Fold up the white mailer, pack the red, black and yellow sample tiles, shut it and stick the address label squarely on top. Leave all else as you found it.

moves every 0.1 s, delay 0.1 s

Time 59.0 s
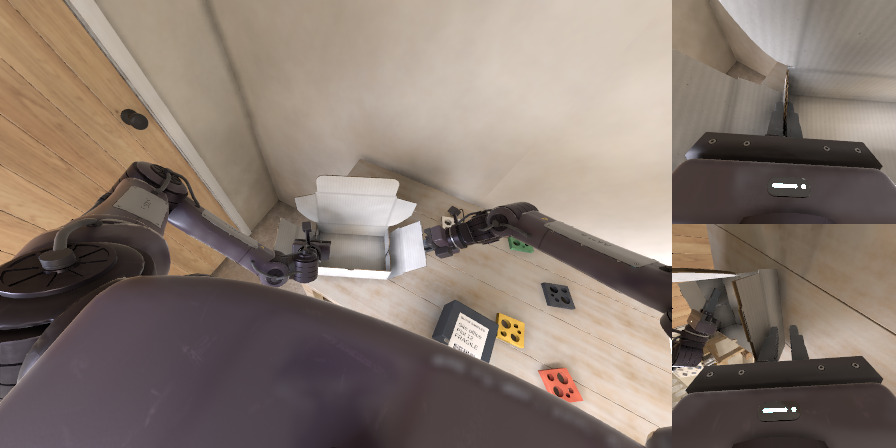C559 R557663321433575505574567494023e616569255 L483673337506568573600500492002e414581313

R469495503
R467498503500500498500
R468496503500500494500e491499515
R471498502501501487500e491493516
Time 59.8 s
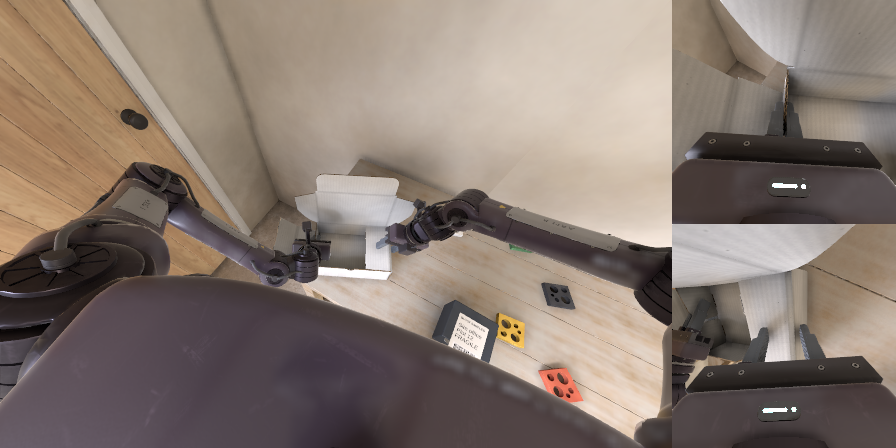C559 R539662322468593516594533494044e610566263 L484673337505569573600500493002e414581313

R501517509520504469500e467507529
R503521513519501473500e463510528
R507524510517500479500
R508520505514499485492
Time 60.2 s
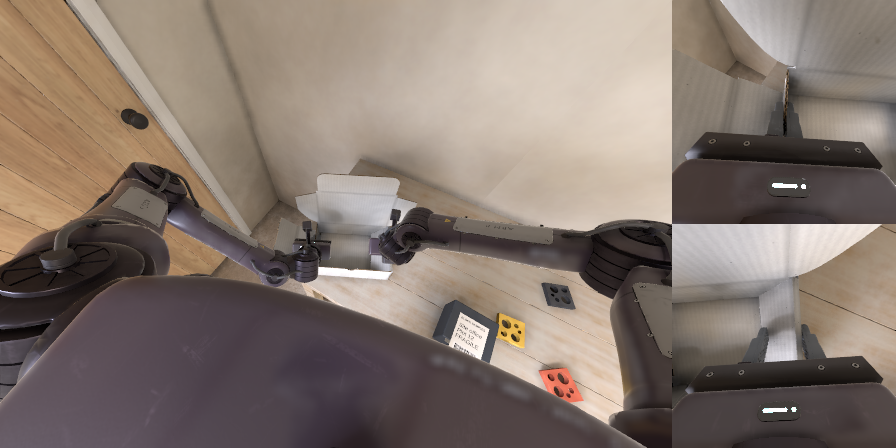C559 R539669326509589544600493493045e598568274 L484673337506569572600500492002e414581313

R508512502510498491500
R508505501506499495483
R507502500
R506500500501500500474
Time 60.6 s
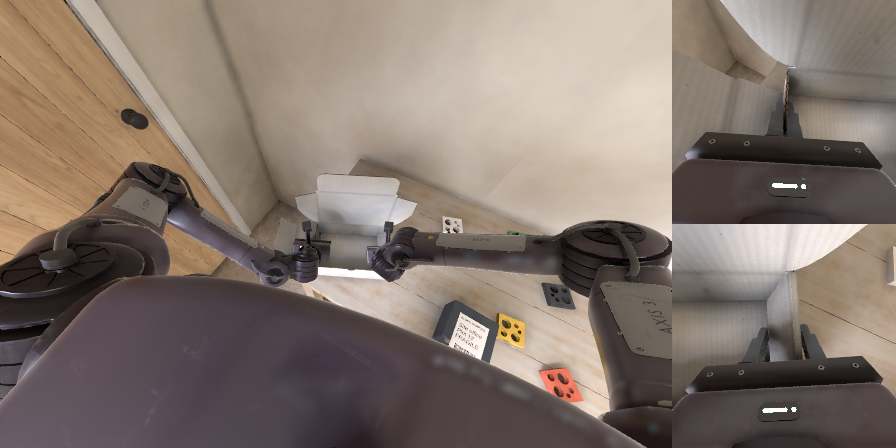C559 R542674327518581556598483493042e593572276 L484673337506569572600500492002e414581313

R506499500500500501500
R501502500500500503500
R501505500500500505497
R501509499500500505490
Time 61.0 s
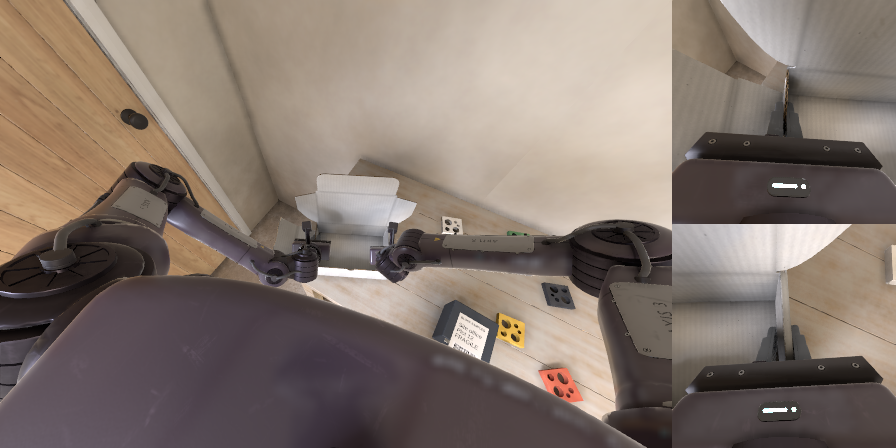C559 R544674327516581557599486493018e595570276 L484673337506569572600500492002e414581313

R502513499500500502491
R501517499500500500493
R501520499499500499493
R502522499499500498493
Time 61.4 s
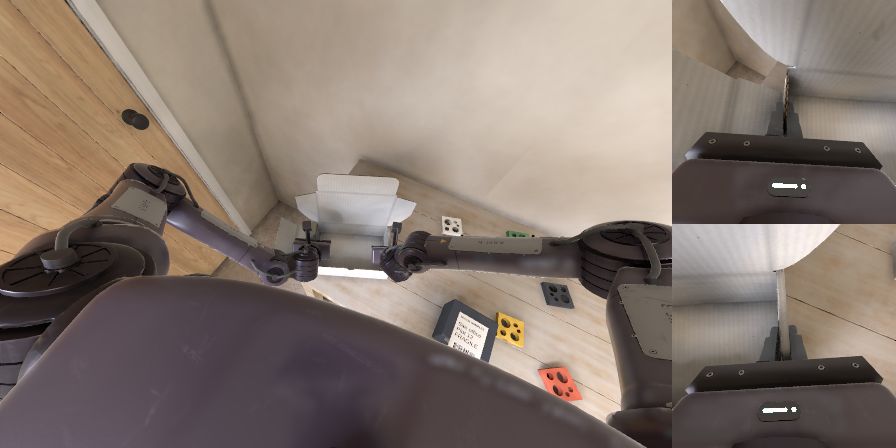C559 R544674328512581557599491493013e597570276 L484673339506569573600500492002e414581314

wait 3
R502520499501500497507
hold
hold
R502520500501499496510
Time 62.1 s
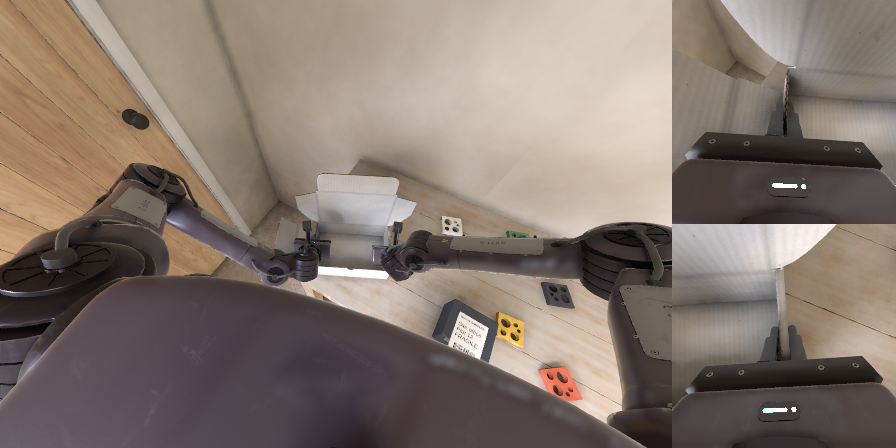C559 R544675328511582556599492492012e598570275 L484673339506569573600500492002e414581314

R502520500501499496504
R502517500
R502510501
R501503501
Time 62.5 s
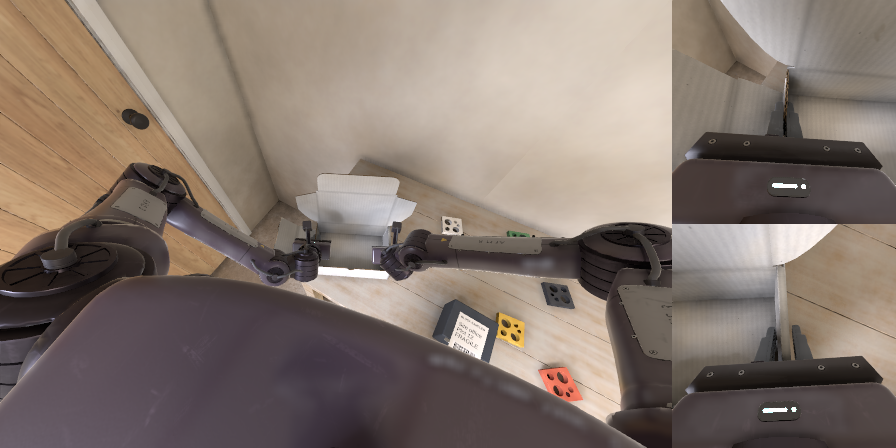C559 R544676327511583554599491494022e598570275 L484673338506569573600500492002e414581313

R501502501504501498497
hold
hold
R501505501503500499497
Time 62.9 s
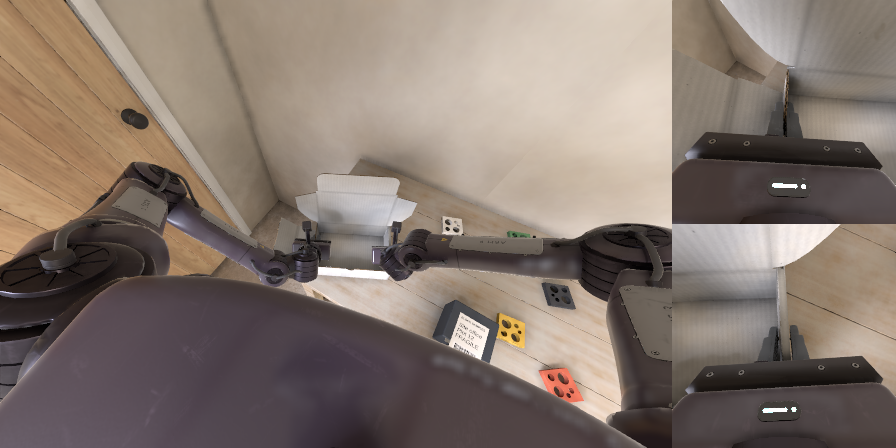C559 R544675327512583554599490493019e598570274 L484673338506569572600500492002e414581313

hold
hold
R501503500
R502501500502501499482
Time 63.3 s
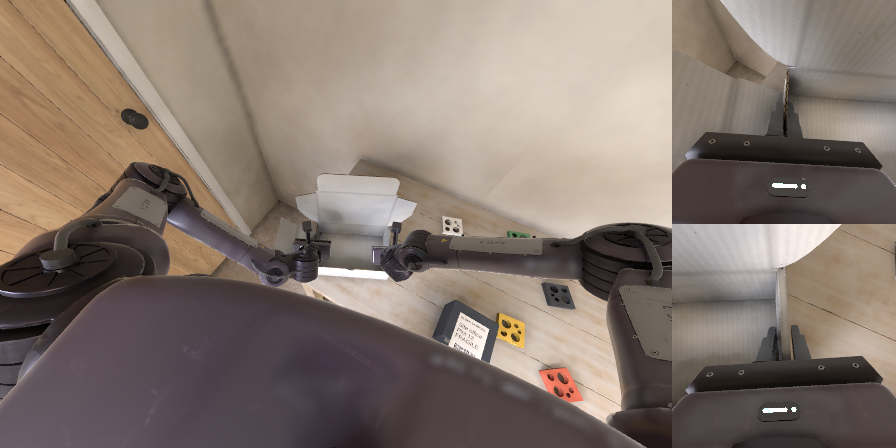C559 R544675327512582555599490494018e598570274 L484673338506569572600500492002e414581313

hold
R502502501
R502506501
R503511501
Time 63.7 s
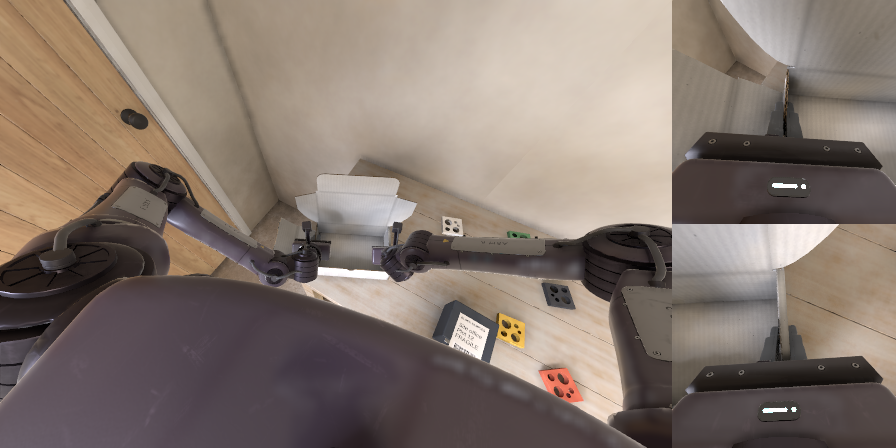C559 R543674327511583555599492493012e598570274 L484673337506569572600500492002e414581313

R503516501
R503520500
hold
R503520500
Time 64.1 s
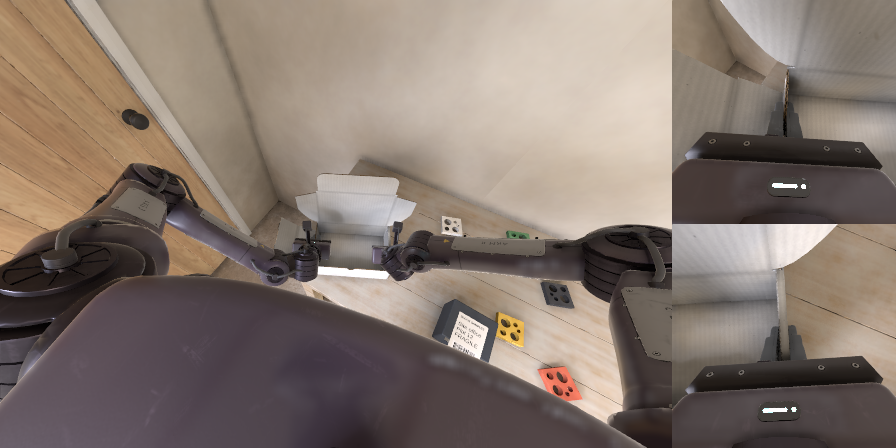C559 R544675328510582556599493493012e599570275 L484673339506569572600500492002e414582314

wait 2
R503519502504500495500
R503517503507500495500
R503515504509500495500e491510503
R503514505511501495500e491511503
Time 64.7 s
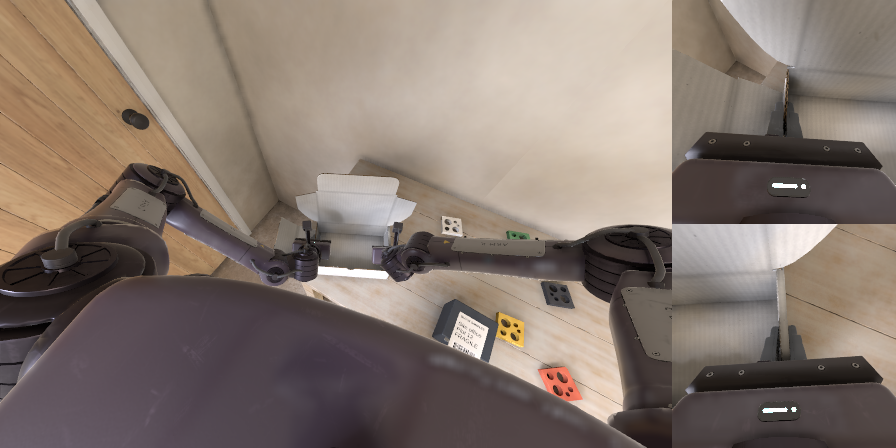C559 R544675328510582557599493493012e599570275 L484673339506569572600500492002e414581313

R503512505512501495500
R504512505512501495500
hold
R503512504
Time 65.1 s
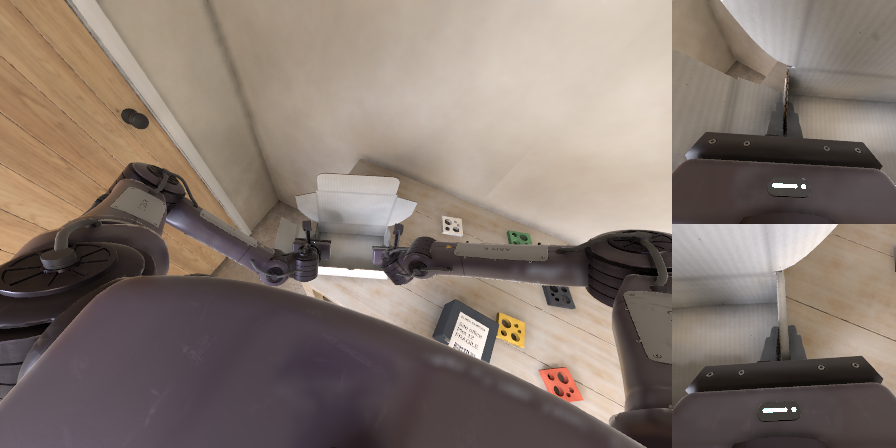C559 R544674328510579561599493493012e600571273 L484673338506569572600500492002e414581313

hold
hold
R503514504510501495504
R503515504511501495500
R503517504512501495500
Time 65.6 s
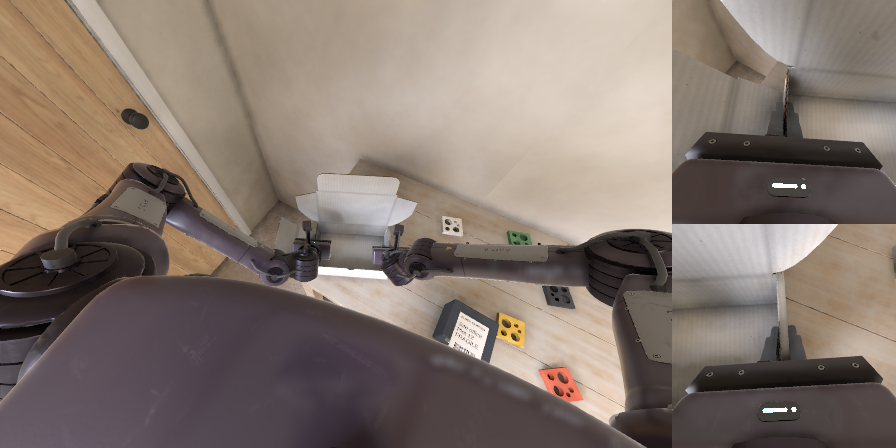C559 R544674329510578562599493493012e600571273 L484673338506569572600500492002e414581313

R503518504
R504519504511501494500
R504519504511501495500
hold
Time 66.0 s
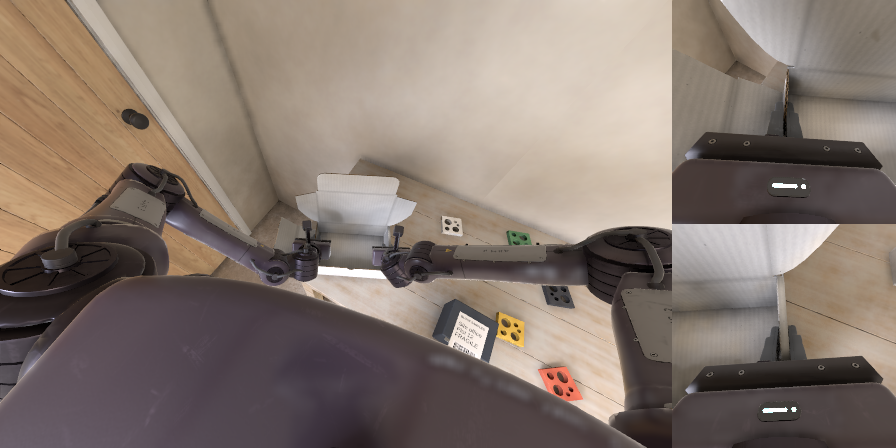C559 R544673330510576565599493493012e599570274 L484673339506569572600500492002e414581314

hold
hold
L501506501503501500500
L501503501504501500500
L501500501506501499500e521501511
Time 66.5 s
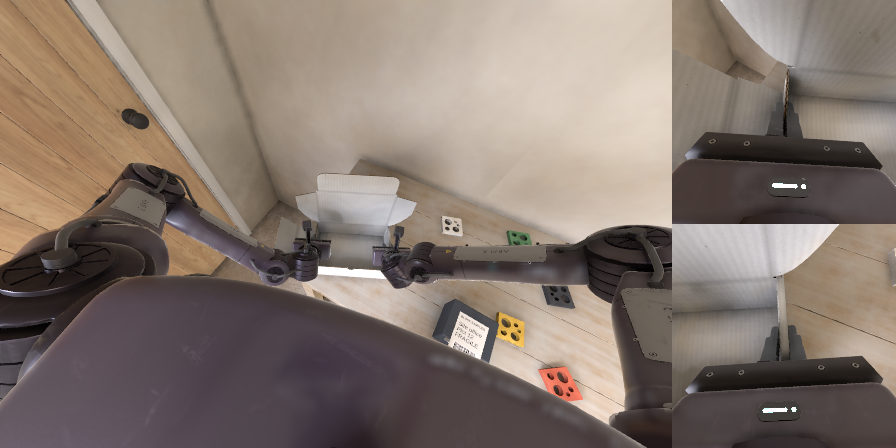C559 R544673330510575565599493492012e599570274 L484673338506569572600500492002e414581314

L502498501507501499500
R504520503509502495500 L503497502
hold
hold
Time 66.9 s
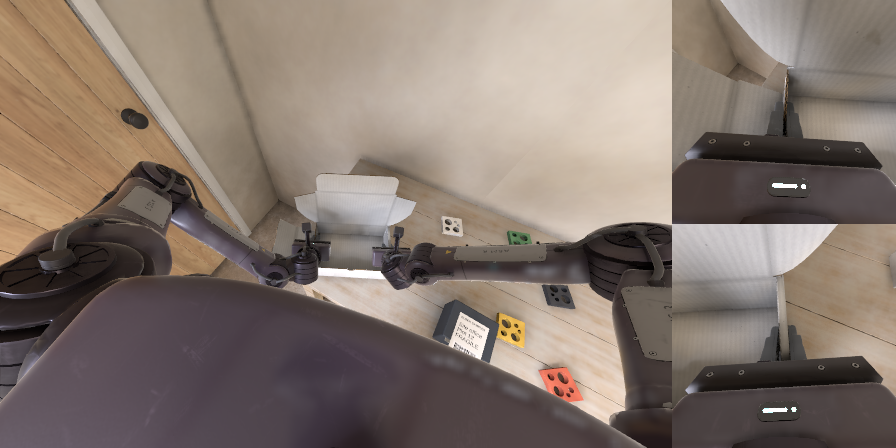C559 R543673329509575566600493494012e599569274 L483672337505567574600500493003e417582314

R505520503509503495507
hold
L503500502
R505521502
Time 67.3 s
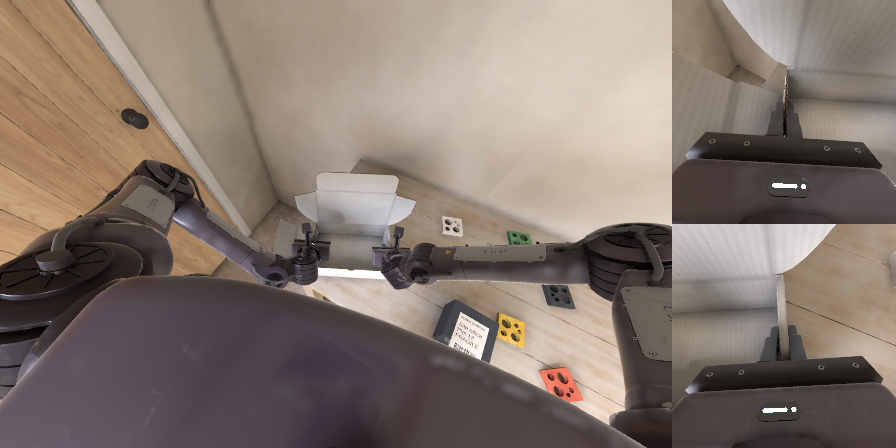C559 R544673329510575566600493494013e599569274 L484672338506566575600500492002e418581315

R504526502
R504531502
R501501501500500500500 L501500501500500500500
hold
